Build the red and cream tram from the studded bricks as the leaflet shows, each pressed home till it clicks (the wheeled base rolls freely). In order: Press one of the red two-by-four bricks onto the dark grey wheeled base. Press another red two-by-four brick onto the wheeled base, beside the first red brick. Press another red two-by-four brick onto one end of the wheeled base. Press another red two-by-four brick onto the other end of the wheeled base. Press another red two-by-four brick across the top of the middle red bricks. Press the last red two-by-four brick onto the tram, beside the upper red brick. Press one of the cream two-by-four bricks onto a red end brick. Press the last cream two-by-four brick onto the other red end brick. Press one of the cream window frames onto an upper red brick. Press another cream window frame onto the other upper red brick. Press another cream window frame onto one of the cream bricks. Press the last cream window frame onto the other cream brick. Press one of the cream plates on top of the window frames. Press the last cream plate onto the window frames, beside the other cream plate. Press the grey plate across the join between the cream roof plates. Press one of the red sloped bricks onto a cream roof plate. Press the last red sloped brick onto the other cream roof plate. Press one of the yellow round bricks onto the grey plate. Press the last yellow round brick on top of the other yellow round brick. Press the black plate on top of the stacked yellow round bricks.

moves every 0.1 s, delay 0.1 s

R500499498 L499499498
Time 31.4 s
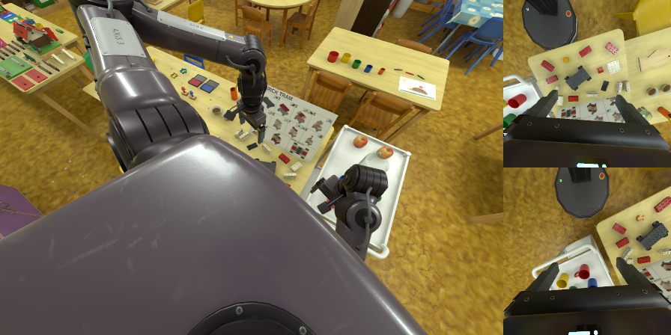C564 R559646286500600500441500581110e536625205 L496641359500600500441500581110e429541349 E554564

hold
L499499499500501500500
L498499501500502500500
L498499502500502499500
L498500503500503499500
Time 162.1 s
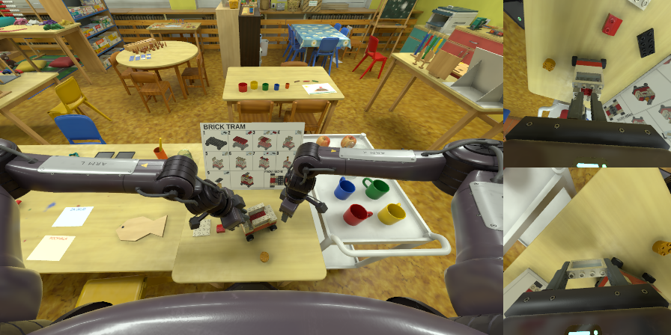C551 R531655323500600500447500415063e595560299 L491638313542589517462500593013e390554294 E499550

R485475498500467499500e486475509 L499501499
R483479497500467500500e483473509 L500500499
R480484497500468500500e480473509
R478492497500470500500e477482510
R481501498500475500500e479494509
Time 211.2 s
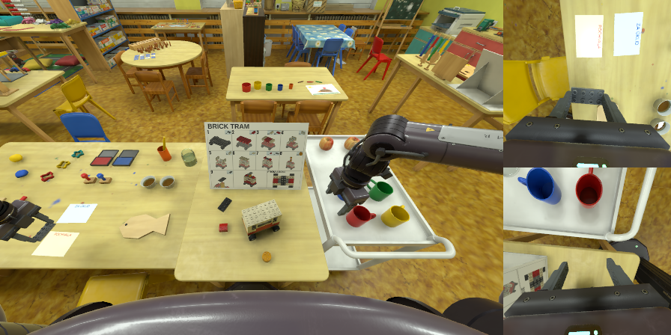C550 R568634322500600500518500402073e616537273 L309656307493600501515500599057e369559263 E499550

R528499498 L530494500500505500500
R538499497501498499500 L542492501500506500500
R546499496 L550492501500507500500
R550498497500498499500 L553493502500508500500
R552498498500497499500 L554493503500509499500
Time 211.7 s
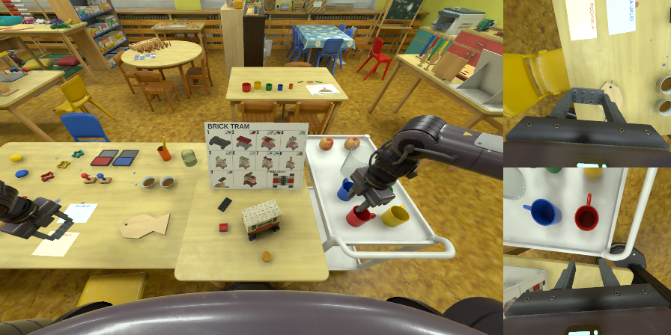C550 R589633321501600500521500402044e623544259 L332653309492600502527500596057e365556244 E499550

R551498498500497499500 L554493503500509499500
R551499497500497498500 L554493502500508499500
R552498497501497498500 L554493502500508499500
R552498497501498499500 L553493502500508500500
R552498497500498499500 L553493502500508500500
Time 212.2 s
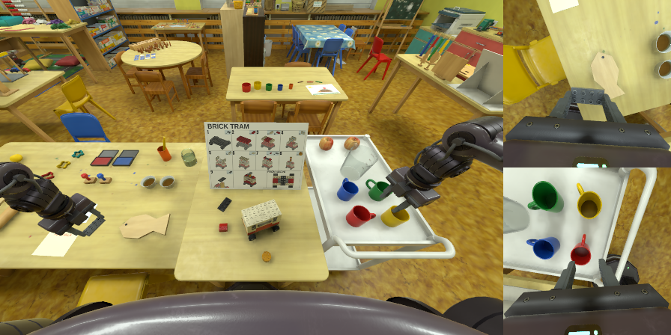C550 R615632320502600501526501404044e626550249 L359649310493600503541500591057e364556238 E499550

R551498497500497498500e500498497 L554493503500509499500e500499505
R550497498501497498500 L553493503500509499500
R552496498501497498500 L552492503500508500500
R552498496500498498500 L553493501499508500500
R551498498500498498500e498497512 L553494502500508500500e502498516
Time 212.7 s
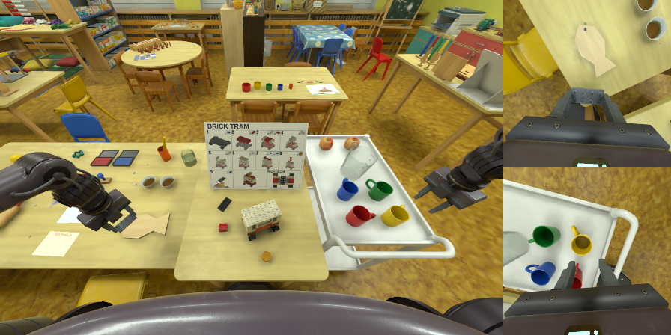C550 R643631318504600502531500405044e626551246 L389645312494600504555500583057e364555243 E499550

R550497498500497499500 L552493503500508499500e505495533
R546498497500497499500e496492520 L552493503499509500500e508491541
R542497499501498498500e496497521 L552493503500509500500
R534501498501498498500 L552494502500508499500
R526501498 L553493502500508499500e522489547
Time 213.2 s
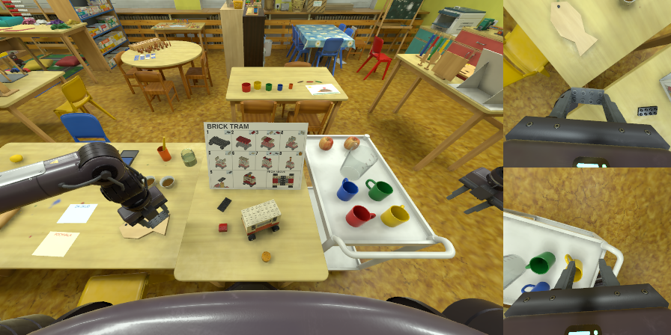C550 R669631317506600502535500406044e624549255 L418642313494600505568500573057e368552262 E499550

R517501499 L552493501500508500500e527482549
R509502499 L551492502500508500500e533480548
R503502499 L552493502500509499500e538480545
L551494502500509499500e543480541
R498498498500499500500 L551493502500508499500
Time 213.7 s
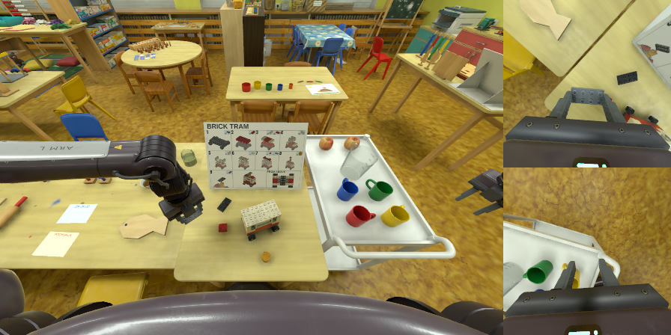C551 R676632317506600503536500407044e622549262 L448638314495600506579500561057e384543287 E499550

L552493502500508500500
L552493502500508500500e551486529
L552493502500508499500e553483523
L552493502500508499500
L551493502500509499500
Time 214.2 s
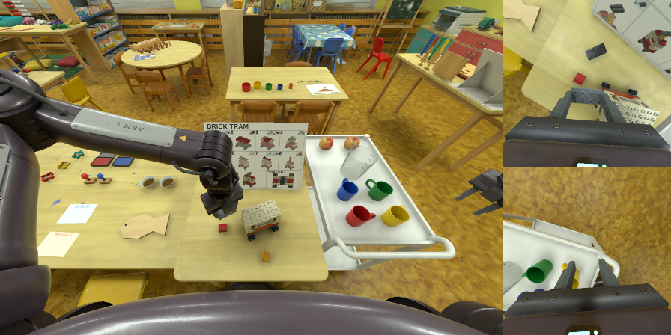C551 R676633317506600503537500407044e622549261 L477635316496600506588501548057e410535304 E499550

L549494502500508500500e548497511
L545495502500507500500e549489505
L537501501501506499500e541490501
L527507500501505499500e529502502
L514510500e517509503
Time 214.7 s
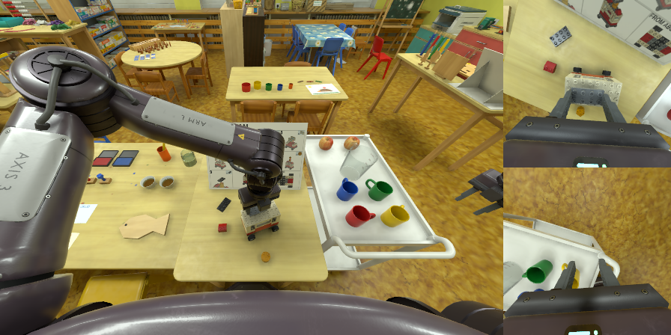C550 R676633317506600503537500407044e622549261 L503634317497600507594500535057e438532309 E499550

L503510500e509507502
L499506500e504504501
hold
hold
hold
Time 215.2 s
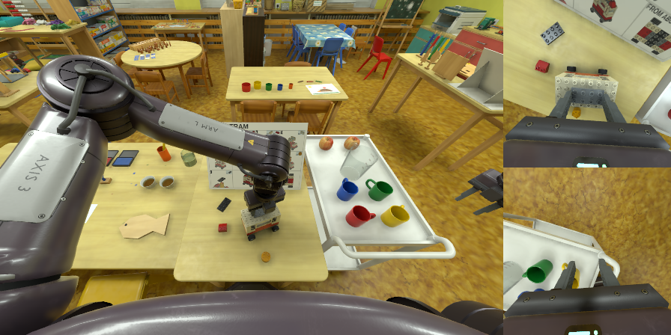C551 R676632317506600503537500407044e622549261 L505637317497600507594500534057e440534309 E499550

hold
hold
L497500499
R498498498 L496500499
hold
hold
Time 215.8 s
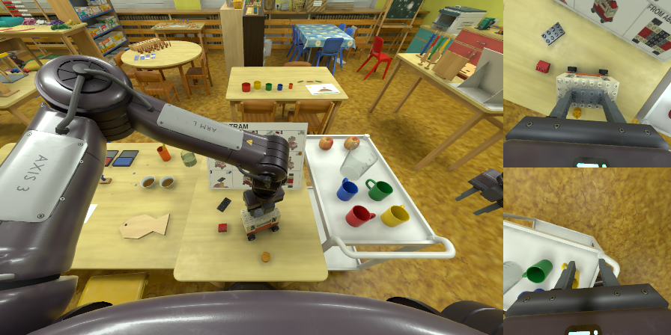C551 R676632317506600503537500407044e622549261 L504637317497600507594500534057e439534309 E499550

R498499498
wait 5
L500500499499500500500
L500501499
L499501499
L499501499
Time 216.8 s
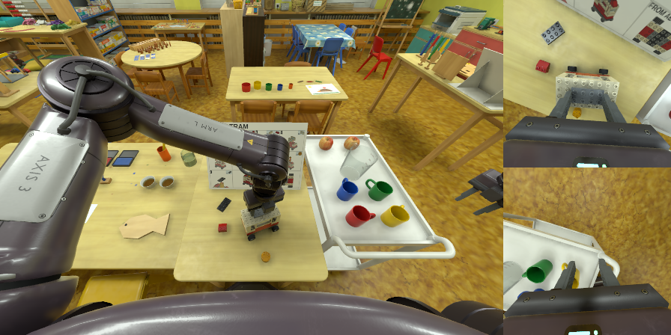C551 R676632317506600503537500407044e622549261 L504638317497600506594501534057e440534310 E499550

L499502498
L499505498
L498508498
L498512498500500500500
L498514498
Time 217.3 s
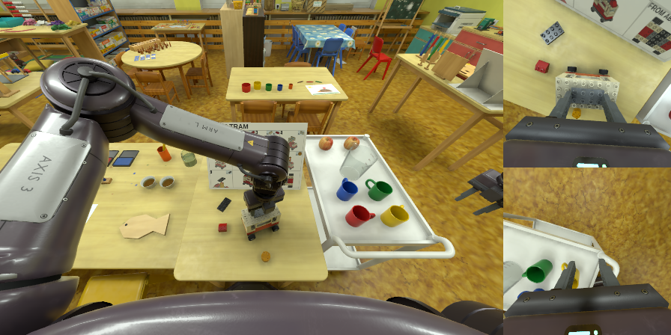C550 R676632317506600503537500407044e622549262 L504638318497600507594500534057e440535310 E499550

L497514498
hold
L497509498
L497505498
L497504498
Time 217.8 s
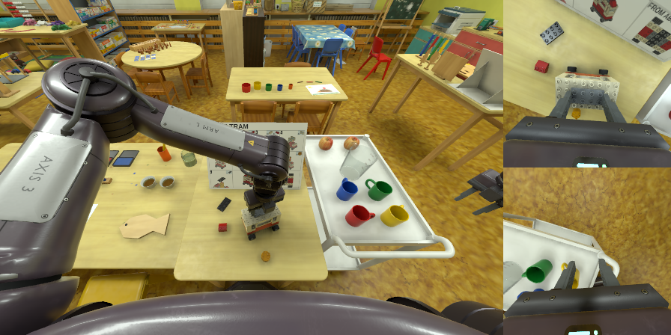C550 R676633317506600503537500407044e622549262 L505638318497600507594500534057e440535310 E499550

hold
hold
hold
hold
hold
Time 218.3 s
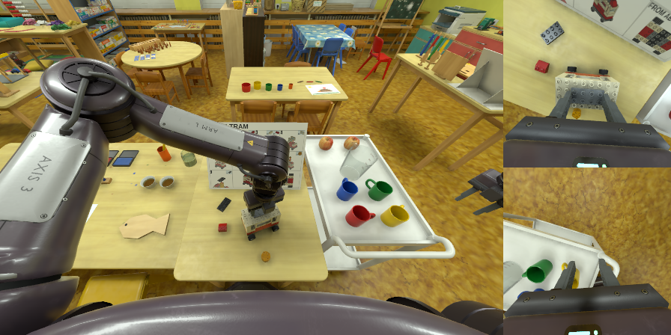C550 R676632317506600503537500407044e622549261 L504638318497600507594500534057e440535310 E499550

L498501498
L498499498
L499498498
L499497499
hold
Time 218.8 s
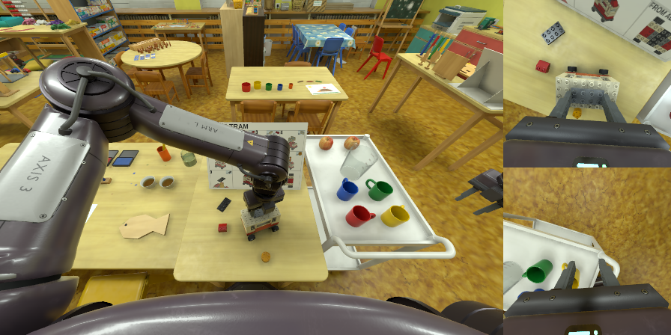C551 R676632317506600503537500407044e622549261 L504638317497600506594501534057e440535310 E499550

hold
hold
L499500499
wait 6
L498500498499500499500
hold
L499501499
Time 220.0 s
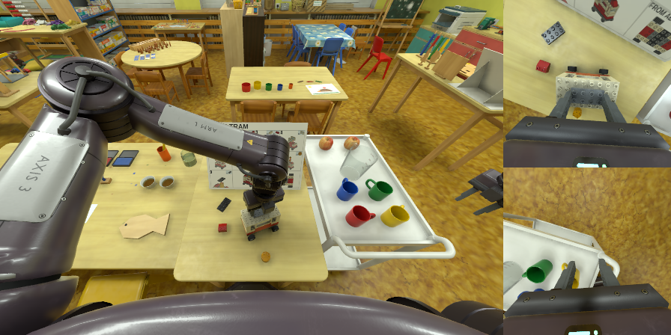C550 R676632317506600503537500407044e622549261 L504638317497600506594500534057e439535310 E499550

L499502499
L499502499
L499504499
L499508499
L498511498
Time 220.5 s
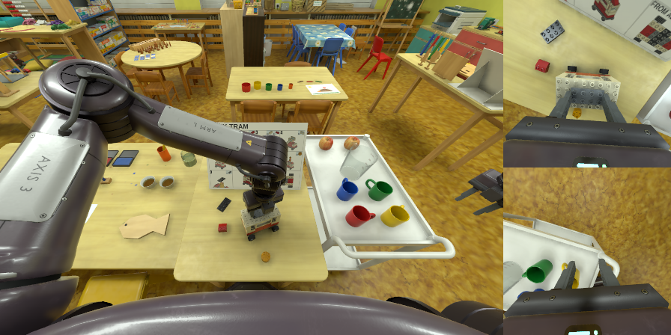C550 R676632317506600503537500407044e622549261 L504639317498600506594500535057e439535310 E499550

L497513498
L498511498
hold
L497506498
L497502498
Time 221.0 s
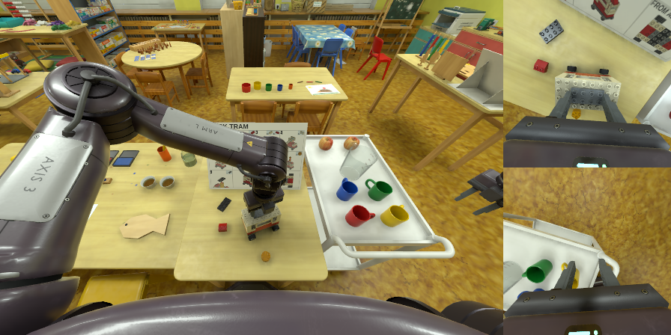C550 R676633317506600503537500407044e622549262 L504639318498600506594500535057e439536311 E499550

L498501498
hold
hold
L498501498500501500510
hold
